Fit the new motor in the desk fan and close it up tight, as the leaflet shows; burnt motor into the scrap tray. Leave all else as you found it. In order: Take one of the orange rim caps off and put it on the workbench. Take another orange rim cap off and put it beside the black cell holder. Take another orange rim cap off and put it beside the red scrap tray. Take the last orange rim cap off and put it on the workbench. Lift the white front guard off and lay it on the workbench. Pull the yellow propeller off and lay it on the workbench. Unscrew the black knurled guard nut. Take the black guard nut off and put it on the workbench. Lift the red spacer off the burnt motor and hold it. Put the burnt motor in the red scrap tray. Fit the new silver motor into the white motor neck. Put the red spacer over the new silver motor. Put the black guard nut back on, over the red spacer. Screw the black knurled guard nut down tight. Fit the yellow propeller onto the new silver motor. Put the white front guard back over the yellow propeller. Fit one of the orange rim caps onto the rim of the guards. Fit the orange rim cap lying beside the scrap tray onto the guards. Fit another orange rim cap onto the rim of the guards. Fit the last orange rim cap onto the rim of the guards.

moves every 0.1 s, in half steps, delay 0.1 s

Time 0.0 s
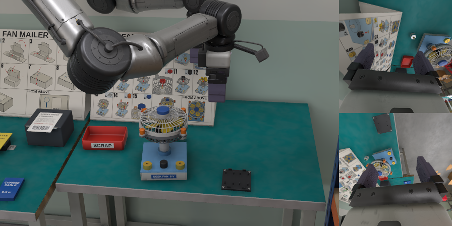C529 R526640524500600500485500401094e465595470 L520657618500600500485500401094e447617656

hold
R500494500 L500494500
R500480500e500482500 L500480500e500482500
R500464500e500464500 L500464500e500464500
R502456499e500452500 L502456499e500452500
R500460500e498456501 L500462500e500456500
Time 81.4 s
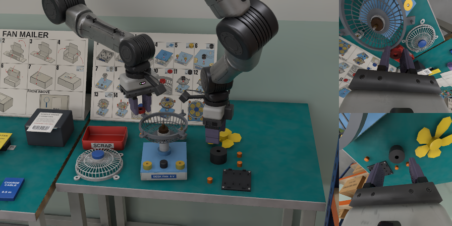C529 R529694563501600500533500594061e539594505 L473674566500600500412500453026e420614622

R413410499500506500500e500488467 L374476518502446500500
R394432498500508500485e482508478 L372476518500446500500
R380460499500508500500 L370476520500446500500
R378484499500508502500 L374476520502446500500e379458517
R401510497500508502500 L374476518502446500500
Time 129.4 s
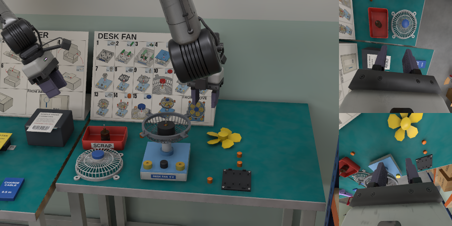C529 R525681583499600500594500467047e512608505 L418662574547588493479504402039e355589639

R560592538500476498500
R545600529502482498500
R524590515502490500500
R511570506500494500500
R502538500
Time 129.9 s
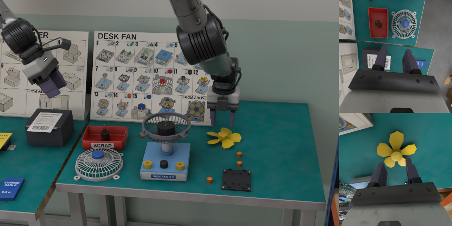C529 R538704591499600500599501483047e517608528 L418662574547588493479504402039e355589639

R500514500
hold
hold
hold
hold
R500514498
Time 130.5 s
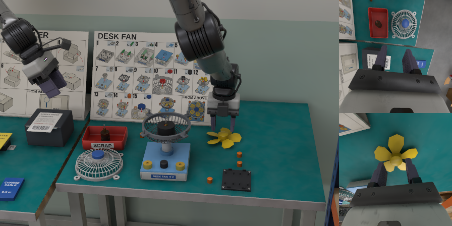C529 R538707591500600500599500484047e516608533 L418662574547588493479504402039e355589639

R500526498
R500532500
R500528502
R502518500500502498500
R500506500
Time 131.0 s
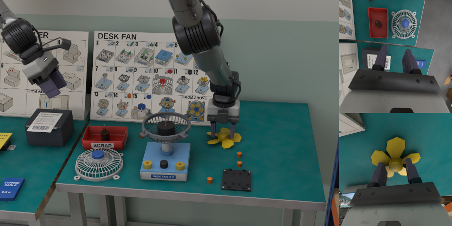C529 R538713591500600500599500484047e514607540 L418662574547588493479504402039e355589639

hold
R500500500500500500460
R500500500500500500460
R500500500500500500460
hold
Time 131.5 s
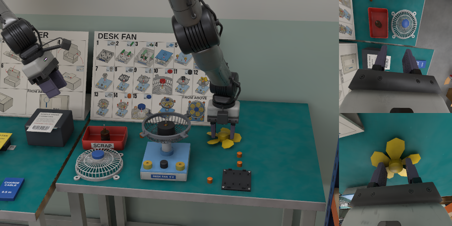C529 R538714591500600500599500483044e514607541 L418662574547588493479504402039e355589639

R500500500500500500460
hold
R500496500
R500474500
R500446500
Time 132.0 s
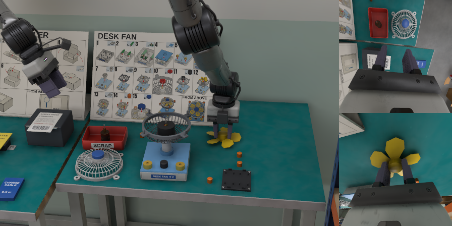C529 R538713591500600500599500483030e514607541 L418662574547588493479504402039e355589639

R498418498
R493398495e526496407
R482388488
R470388478
R453396469
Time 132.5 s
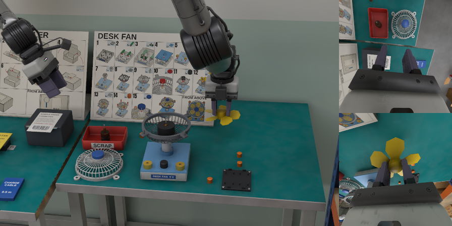C529 R535690589501600500599499483030e519607520 L418662574547588493479503402039e355589639

R439408460
R424428451
R413444444
R404466441
R400482438
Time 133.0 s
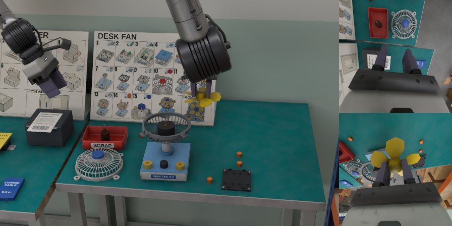C529 R518670578501600500599499483030e516605500 L418662574547588493479503402039e355589639

R398504436
R404520439
R426534453
R453540470
R480528488
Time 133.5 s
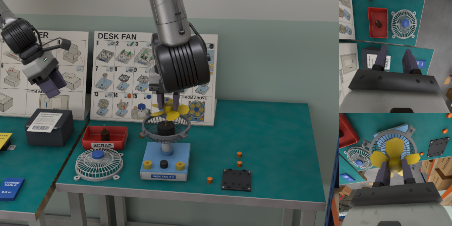C529 R495673563500600500599500483030e504604486 L418662573547588493479503402039e355589639

R493512495
hold
hold
hold
R502512502
R502526502502500502500
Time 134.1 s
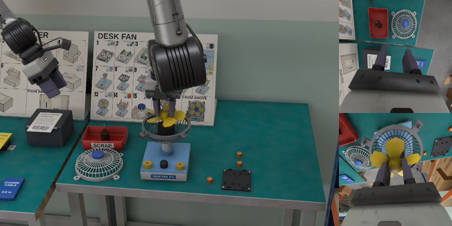C529 R493676562500600500599500483030e502605485 L418662574547588493479504402039e355589639

R502528502
R502522500
hold
R500504500
hold
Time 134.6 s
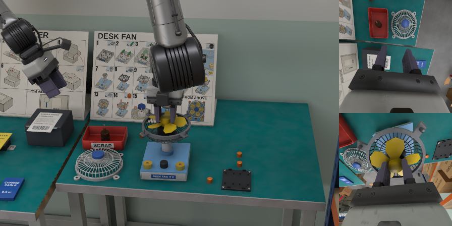C529 R494681562499600501599501483030e502605487 L418662574547588493479504402039e355589639

hold
R500500500
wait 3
R500500502500500500515
hold
hold
R500500500
hold
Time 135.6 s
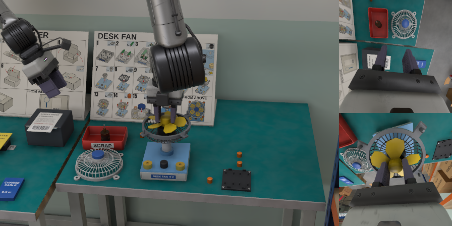C529 R494681563499600501599501483037e502605486 L418662574547588493479504402039e355589639

hold
R498492500
R496476499
R482462499
R450462494
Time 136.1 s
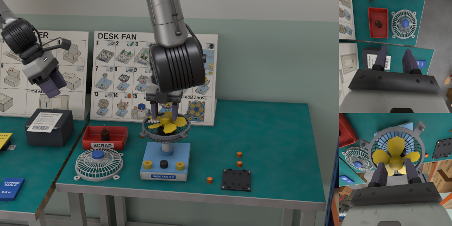C529 R493678563499600501599501483045e502605486 L418662574547588493479504402039e355589639

R416474492500498500503
R394492492
R387510492
R385524492
R388538490500500500504
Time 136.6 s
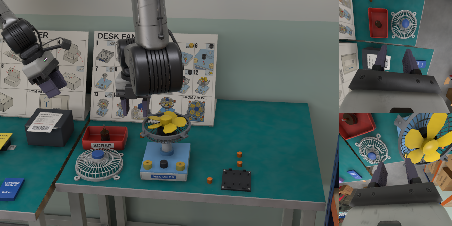C529 R470675561499600501599501484048e490606484 L418662574547588493479504402039e355589639

R396552490
R408568492e445510530
R423584495e456512538
R446588496e465512544
R468576496
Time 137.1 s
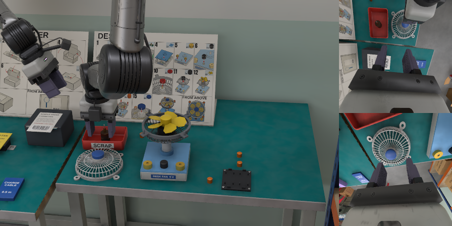C529 R447692559500600501599500484049e475608490 L418662574547588493479504402039e355589639

R488552498
R498526500
hold
R500500500
hold
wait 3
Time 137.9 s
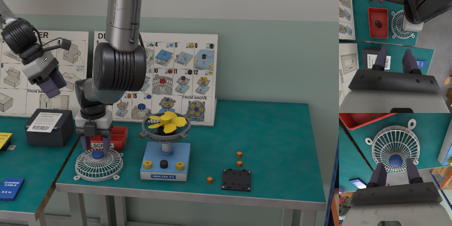C529 R444701558500600501599501484049e471610496 L418662574547588493479504402039e355589639

hold
R502518500498500500500
R502534500
R502540500
R500532500
R500520498
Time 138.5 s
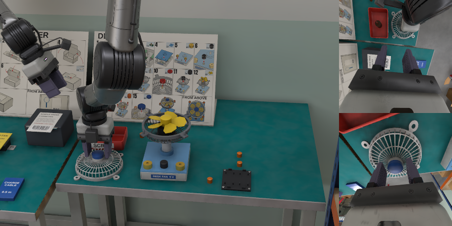C529 R444708558500600500599500484049e471611499 L418662574547588493479504402039e355589639

hold
hold
R500500500500500500460
R500500500500500500460
R500500500500500500460
hold
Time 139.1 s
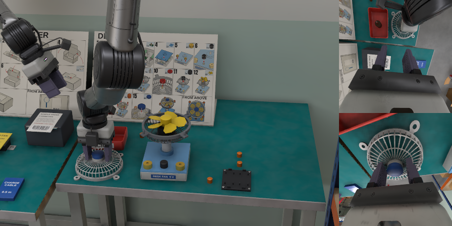C529 R444709558500600500599500484044e470611501 L418662574547588493479504402039e355589639

R500500500500500500460
hold
R500496500
R500474500
R500446500
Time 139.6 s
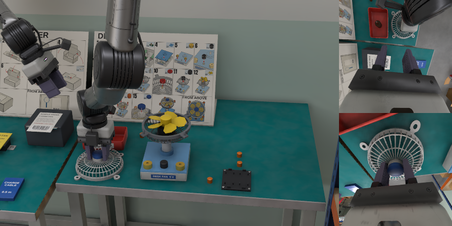C529 R444709558500600500599500484035e470611501 L418662574547588493479504402039e355589639

R502414498
R506394499e515486446
R518384501e520486449
R532386504498502498500e523486456
R552394506498504500500e529488465
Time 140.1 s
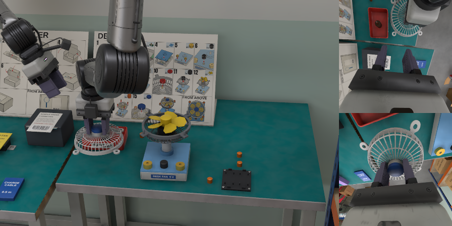C529 R447684559500600500599500484035e473608489 L418662574547588493479504402039e355589639

R568404507500504500500e538490471
R588422507500504500500e551494479
R602442508500504498500
R614466510500506498500
R618486511500506500500
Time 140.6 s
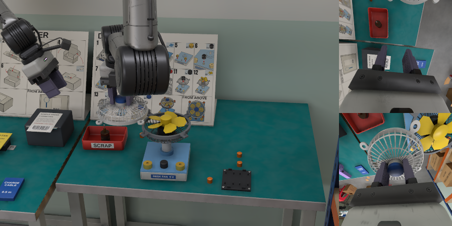C529 R467664560500600500598500480035e484605482 L418662574547588493479504402039e355589639

R618510511498506500500
R610528511
R580540507500504500500
R548540503
R522526500
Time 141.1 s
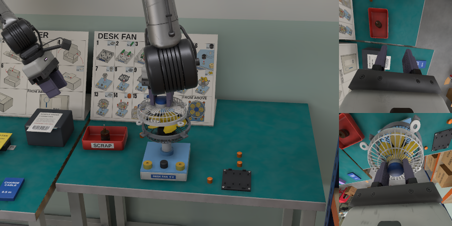C529 R492669563500600499597500476035e498605483 L418662574547588493479504402039e355589639

hold
R500500500
R498500500
hold
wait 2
R498512502
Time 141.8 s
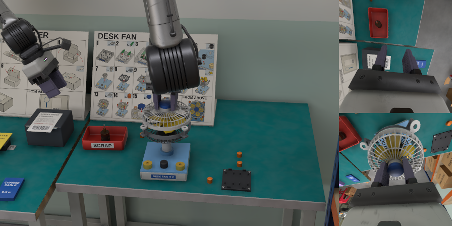C529 R494671563500600500597500475035e499605484 L418662574547588493479504402039e355589639

R498524502
R498528502
R500520500502500498500
R500512500
R500504498500500500500
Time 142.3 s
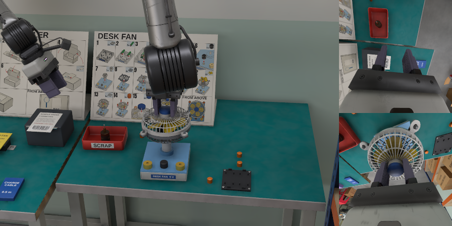C529 R494676563500600500597500475035e498605485 L418662574547588493479504402039e355589639

R500502500
hold
R500500500500500500500
hold
hold
hold
R500500500500500500515
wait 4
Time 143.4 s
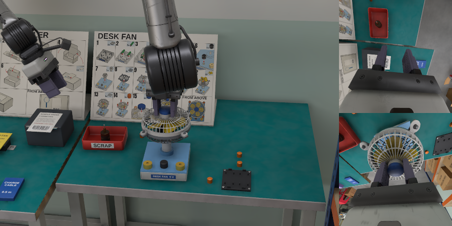C529 R494676563500600500597500475040e498605485 L418662574547588493479504402039e355589639

hold
R500498500
R500480498
R503458496500500500495
R523448474500498500500
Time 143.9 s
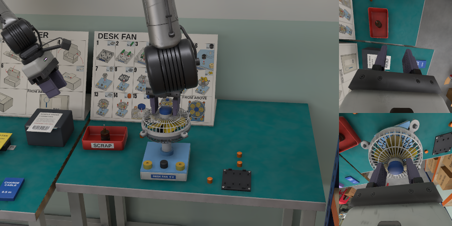C529 R494674563500600500597500475050e498605485 L418662574547588493479504402039e355589639

R551454449500494500488
R576480423498490500500
R583508416500488500490
R581542418500490500500
R574570425500490500496
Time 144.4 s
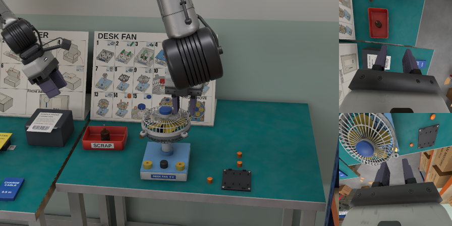C529 R509668547500600500598500482033e509596472 L418662574547588493479504402039e355589639

R561594438500492500500
R548608452500494500500
R531618467500496500500
R521622478
R510606490500498498500
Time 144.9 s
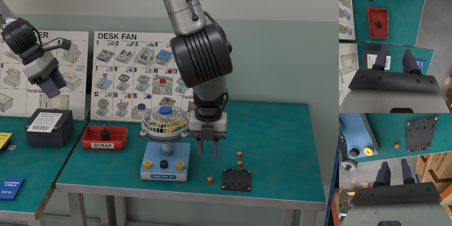C529 R522695534500600500599500488029e513594472 L418662573547588493479504402039e355589639

R505584495
R502548498
R500518498
hold
hold
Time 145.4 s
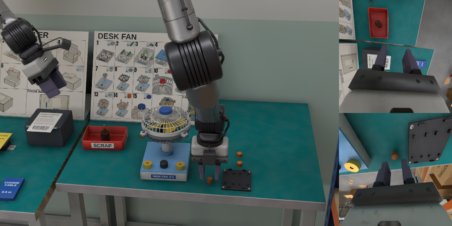C529 R523710533500600500599500488029e510601482 L418662574547588493479504402039e355589639

hold
R502514500500500502500
R502530500
R502536502
R498530500500500500471
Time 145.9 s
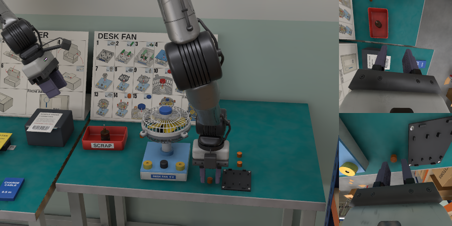C529 R523714533500600500599500489029e510602484 L418662574547588493479504402039e355589639

R500518498
hold
hold
hold
hold
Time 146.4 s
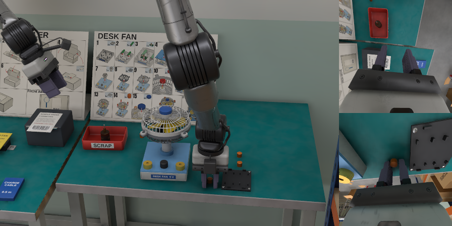C529 R523717533500600500599500489015e509604488 L418662574547588493479504402039e355589639

hold
hold
R500496500
R500472500
R498442502
R494410501500504500500
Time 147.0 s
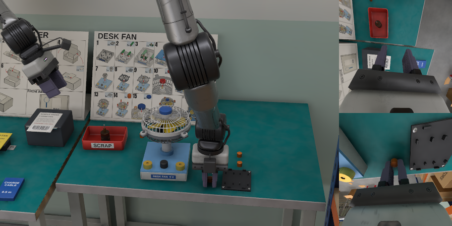C529 R523715533500600500599500488014e509603486 L418662574547588493479504402039e355589639

R485392503500508500500
R474382509500512500500
R461384513500518502500e503462444
R448390518500524502500
R435400522500532500500
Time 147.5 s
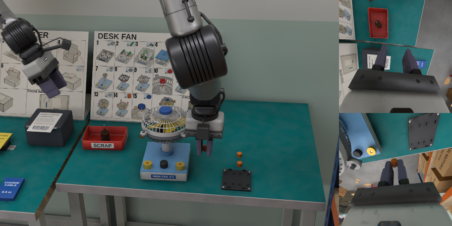C529 R518688535500600500598500480014e511593469 L418662574547588493479503402039e355589639

R415414526500540500500
R403432530500544500500
R391456536500550500500
R385480539500554500500
R387514537500552500500
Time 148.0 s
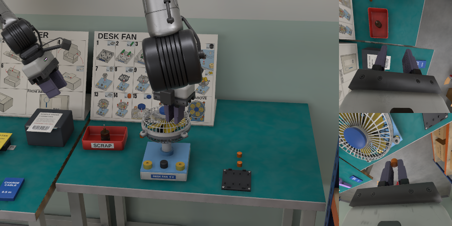C529 R497668541500600500585500448014e496594465 L418662573547588493479504402039e355589639

R400540532500546500500
R433556522500532500500
R465554512500518500500
R489536504
hold
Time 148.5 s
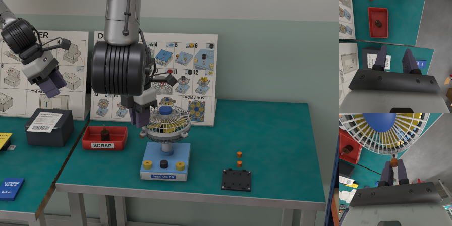C529 R476677548500600500563500422014e474600473 L418662574547588493479504402039e355589639

hold
hold
hold
R498508498
R499516496
R498520498
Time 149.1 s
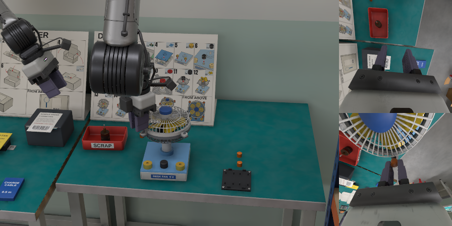C529 R476679548500600500563500422014e473600473 L418662574547588493479504402039e355589639

R500518500
R500516500
R500514500
R498504500
R498496500
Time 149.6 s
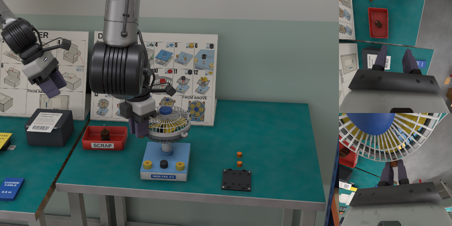C529 R476683548500600500563500422014e473601475 L418662573547588493479504402039e355589639

hold
hold
hold
R500500500
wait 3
R500500500500500500514
hold
hold
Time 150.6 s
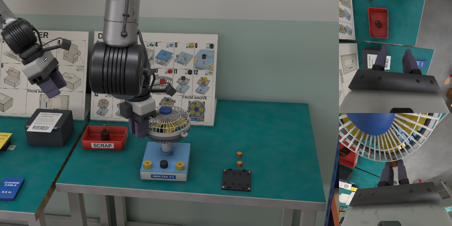C529 R476683548500600500563500422014e473601475 L418662574547588493479504402039e355589639

hold
hold
hold
R500498500
R500476502500498500500
R499450506500492500500
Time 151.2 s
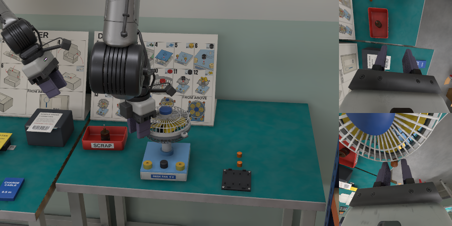C529 R476683548500600500563500422028e473601475 L418662574547588493479504402039e355589639

R498436522500470500500
R496438542500444500500
R496454560500422500500
R495476568500412500500
R495494570500408500500
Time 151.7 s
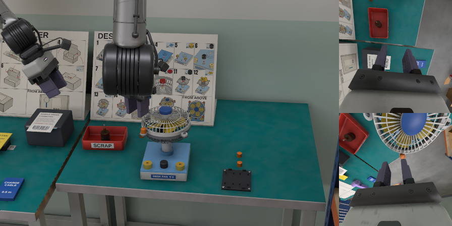C529 R475669555500600500586500448028e480603476 L418662574547588493479504402039e355589639

R493504570500408500500
R493512568500408502500
R495520568500408502500
R495526570500408500500e562516591
R495534570500408500500
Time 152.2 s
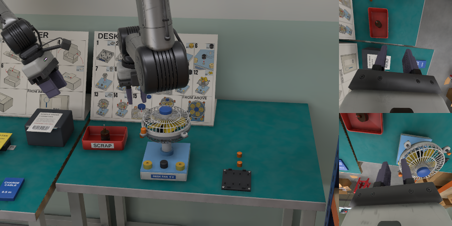C529 R473671573500600500596500528028e495610496 L418662574547588493479504402039e355589639

R495544570500408500500
R493552568500410502500
R493566566502412502500
R496582564502416500500
R496600550500432500500
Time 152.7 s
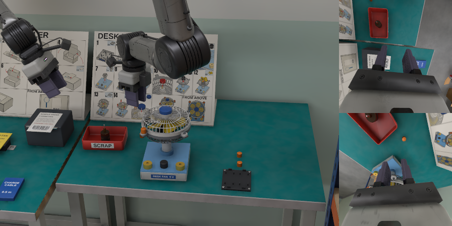C529 R472683591500600500546500589028e506611521 L418662574547588493479504402039e355589639

R495608534500454500500
R497596516500478500500
R499574504502492500500
R500544500
hold
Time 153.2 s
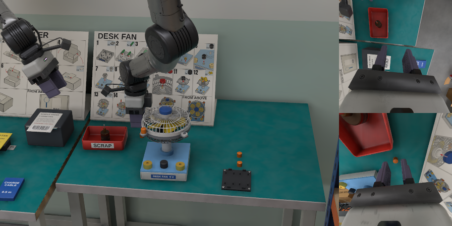C529 R471707599500600500511500599028e499611540 L418662574547588493479504402039e355589639

R498502498
hold
hold
hold
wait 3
R500516502
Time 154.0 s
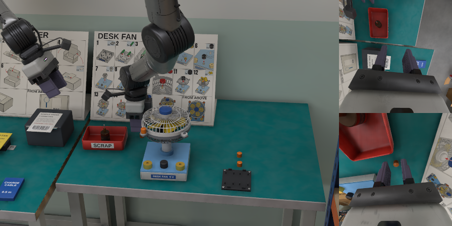C529 R471710599500600500512500599028e497611541 L418662574547588493479504402039e355589639

R498530502498500500500
R498534502
R500530500500500500472
R502518498
R500506500
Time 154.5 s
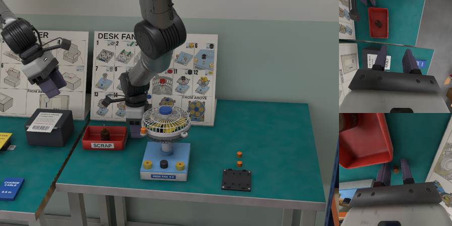C529 R471716599500600500512500599028e492611546 L418662574547588493479504402039e355589639

hold
R500500500
hold
R500496500
R500472500
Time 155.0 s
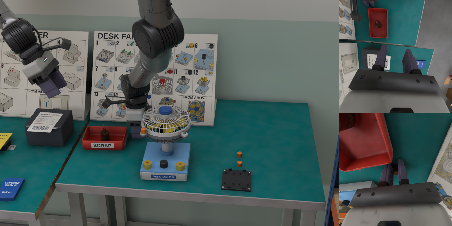C529 R471717599500600500512500599014e491610547 L418662574547588493479504402039e355589639

R500442500
R503412496500504500500
R505390493500512500500
R510380482500524500500
R516382470498536500500e549496426
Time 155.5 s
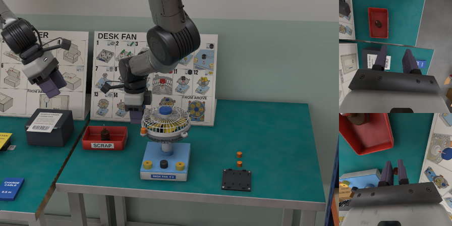C529 R471700598500600500515500599014e502611535 L418662574547588493479504402039e355589639

R523390454498554500500e534496417
R529402445500570500500e518496408
R528436438500576500500
R527476442500572500500
R518516459498552500500
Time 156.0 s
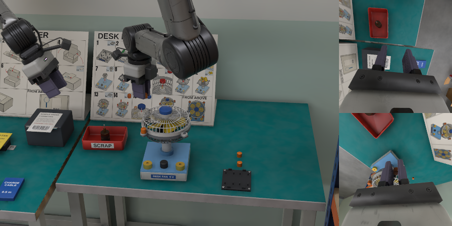C529 R477674587500600500560500580014e509610514 L418662573547588493479503402039e355589639

R511536476498528500500
R503530493500510500500
hold
hold
hold
